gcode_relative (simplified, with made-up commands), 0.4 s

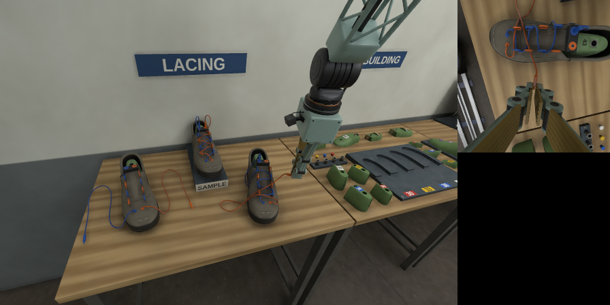R 754 -211 146, 10 -2 -100, 94 -33 10, 5. Camera 305 176 585, 79 -25 -56, -28 -96 3

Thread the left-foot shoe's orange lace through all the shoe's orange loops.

G91 G1 X22.9 Y-46.8 Z115.3 A0.6 B1.7 C-17.4 S0.0
